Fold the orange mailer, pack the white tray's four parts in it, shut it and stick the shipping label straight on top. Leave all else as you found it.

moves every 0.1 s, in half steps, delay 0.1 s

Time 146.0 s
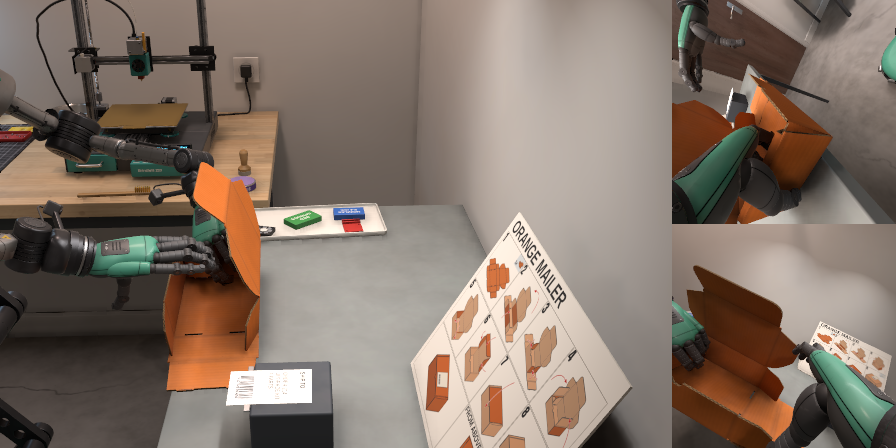C525 R435647512535587533591459511096t515464606i521630607m503630609r487631604l470623586e352586427 L447673576545589499508497600049t515485625i519423625m504420625r486442625l473438610e360626644

R543532481510508539500
R548536487511510537500e550480524
R552534498511510534500
R548528513507510526500
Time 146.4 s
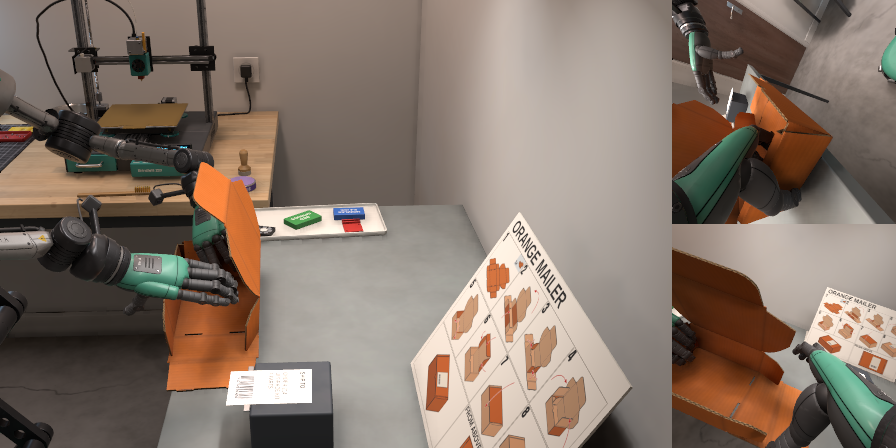C525 R441652509516591538598481504096t515464606i521630607m503630609r487631604l470624585e358584430 L447673576545589499508497600049t515485625i519423625m504420625r486442625l473438610e360626644

R541524525502508520500
R529522531500506513500
R518522532498504509500
R508524532499504507500
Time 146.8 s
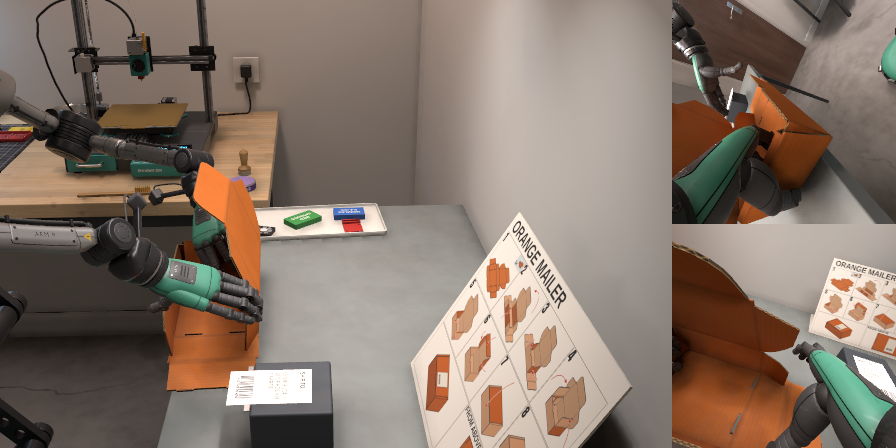C525 R449657513505591541600496498096t515464606i521630607m503630609r487631604l470624585e369582437 L447673576545589499508497600049t515485625i519423625m504420625r486442625l473438610e360626644

R505520529499504504500
R504514521500502503500
hold
hold
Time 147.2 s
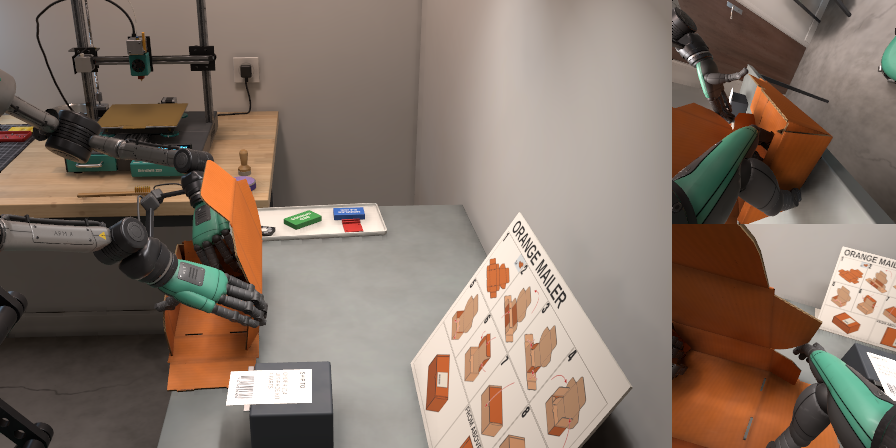C525 R450661519502591541600500496096t515464606i520630607m503630609r487631604l470624585e373584441 L447673576545589499508497600049t515485625i519423625m504420625r486442625l473438610e360626644

hold
R503508500t500505505i501494505m501494505r500494505l502495506
R503514500t500511509i501489509m501489509r500489509l502490511
R502516501t500512509i501488510m500488510r500488510l502489511
R500516500i500489509m500489508r500488509l501495504
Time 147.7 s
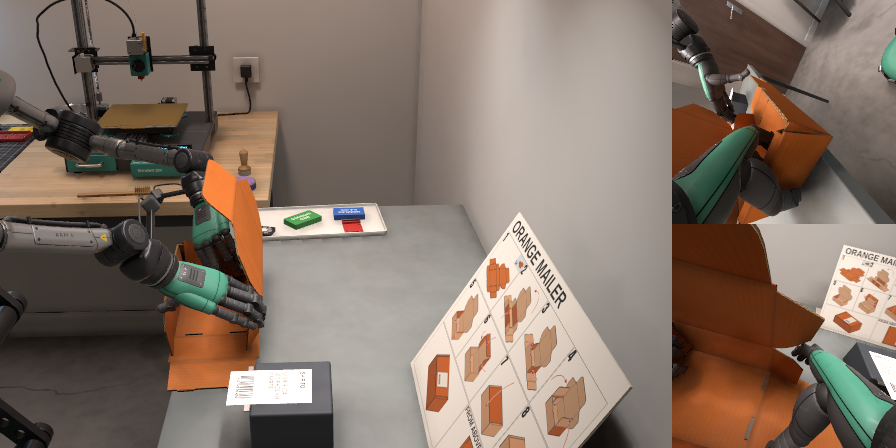C525 R450662519502591541600500496096t516465608i521624612m504624614r487625609l471619591e373585441 L447673576546589499508497600049t515485625i519423625m504420625r486442625l473438610e360626644

R500516503t499507506i500501499m500494504r500495504l500496503
R499512504t499500499i500495501m500499499r500494503l500497502
Ri500496501m500501498
R500504503t500502500i500492504m500499500r500495503l499499501
